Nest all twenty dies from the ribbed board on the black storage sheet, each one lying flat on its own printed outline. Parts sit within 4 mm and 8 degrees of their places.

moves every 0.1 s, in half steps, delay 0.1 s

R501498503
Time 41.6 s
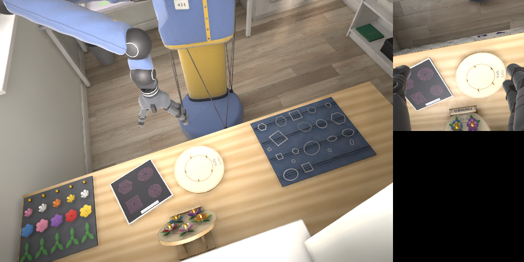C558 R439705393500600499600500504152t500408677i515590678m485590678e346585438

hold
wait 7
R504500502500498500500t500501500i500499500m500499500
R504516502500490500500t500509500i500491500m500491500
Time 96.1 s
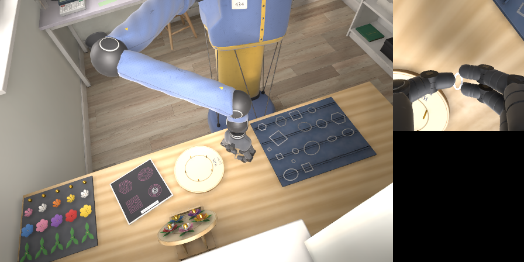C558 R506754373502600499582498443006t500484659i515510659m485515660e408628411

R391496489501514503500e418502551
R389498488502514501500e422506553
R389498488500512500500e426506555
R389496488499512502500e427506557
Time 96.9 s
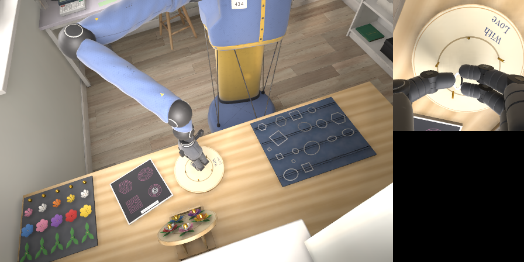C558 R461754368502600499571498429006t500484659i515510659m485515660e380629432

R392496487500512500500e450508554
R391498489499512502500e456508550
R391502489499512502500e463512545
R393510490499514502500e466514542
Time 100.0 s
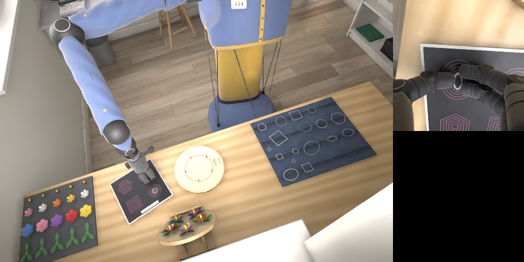C558 R407764362501600499553498416006t500483659i515510659m485514661e362636454

Rt500498500i500503500m500503500
Rt500496500i500504500m500504500
Rt500497500i500507501
Rt500499500
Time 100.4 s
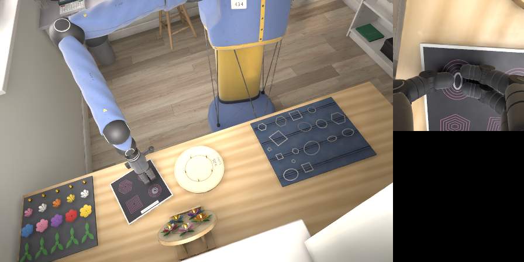C558 R407764362501600499553498416010t500482659i515512659m485517661e362636454

Ri500504500
Ri500502500
Rm500500499
R502494501
R502488501
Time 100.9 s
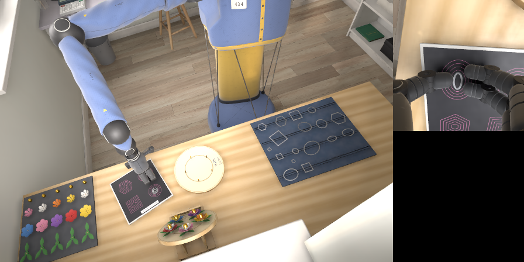C558 R407764362501600499553498416015t500480659i515518660m485518660e362636454

R501484503
R501488503
hold
hold
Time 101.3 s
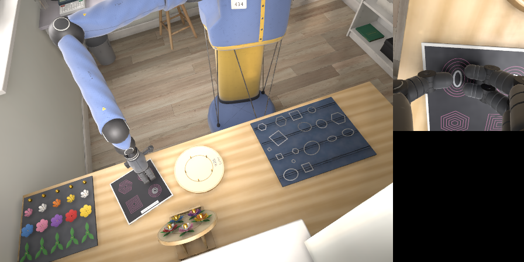C558 R407762362501600498553498416015t500480659i515518660m485518660e361636454

hold
hold
R510484507t500492500i500508500m500508500
R524474510t500489500i500511500m500511500
R550468520500494500500e504484495
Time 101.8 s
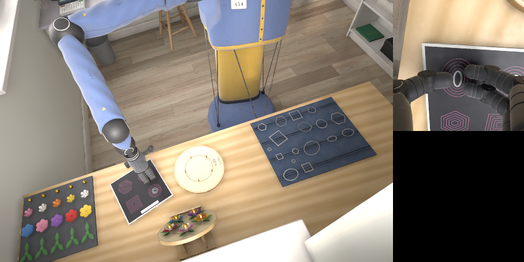C558 R407761362501600499553498416018t500479659i515519660m485519660e361635454

R575470529500490500500
R594472535500484500500
R603478539502478501500
R607484541503474499500e526488466
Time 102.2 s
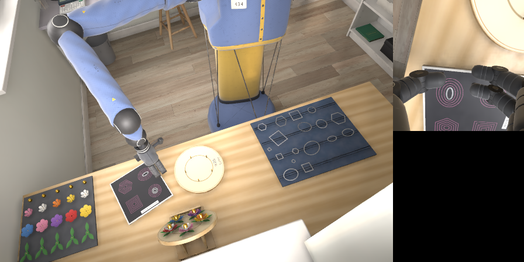C558 R424755369501600498561498421037t500469659i515529660m485529660e364632451

R607488541501476498500e530490463
R609492541501476498500e530494461
R609496541501476498500e537496455
R609498541500474500500e544496450
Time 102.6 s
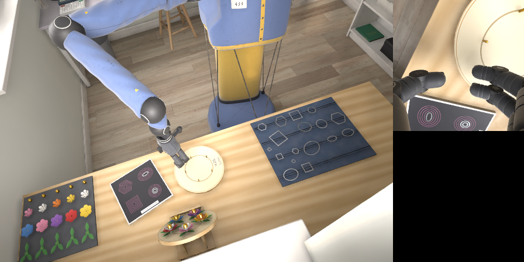C558 R447753377501600499574498433037t500469659i515529660m485529660e371629442

R607496541500476500500e543496451
R609496541501476498500e549496449
R607498541503476499500e552498446
R607496541503476499500e560500443
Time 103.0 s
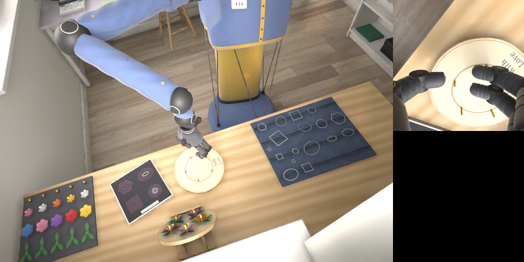C558 R470754385501600499585499448037t500469659i515529660m485529660e382628430

R608496539501476498500e564498445
R608498539500476500500e569500443
R606500542500476500500e578502443
R608498543501474498500e579502445
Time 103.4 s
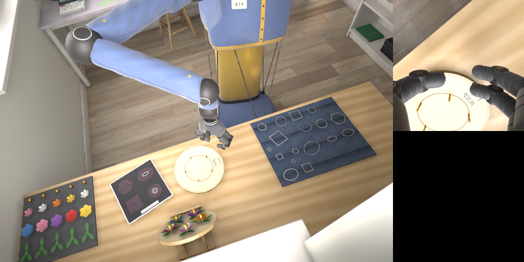C558 R490754392501600499592499462037t500469659i515529660m485529660e394627420

R609498541501474498500e582502447
R608498539501476498500e591504448
R605500540500476500500e596506451
R607500541500476500500e602506453
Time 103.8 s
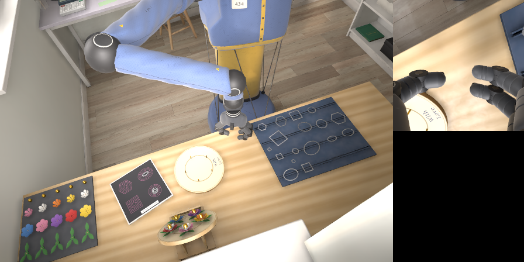C558 R516754401501600500598499481037t500469659i515529660m485529660e419626405

R607500541501476498500e598506460
R609498541501476498500e601504464
R606498542500476500500e607508466
R607498541500476500500e607508471
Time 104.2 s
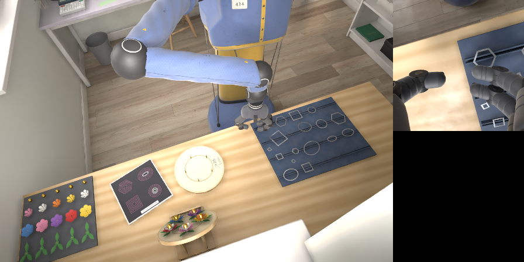C558 R538754409501600500600499499037t500469659i515529660m485529660e443627396

R609500539501476498500e606508477
R609500541501476498500e608506482
R608500543500474500500
R609500541498474499500
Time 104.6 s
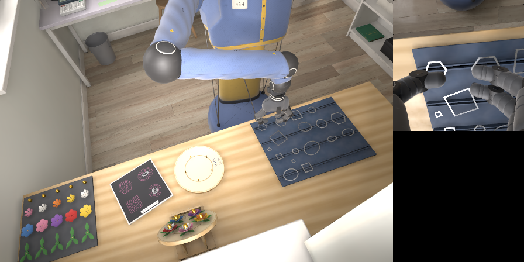C558 R561755418501600501598499517037t500469659i515529660m485529660e469627391

R607500541498476499500
R607500541501476498500e610508503
R607500541501476498500e606502507
R603502539501476498500
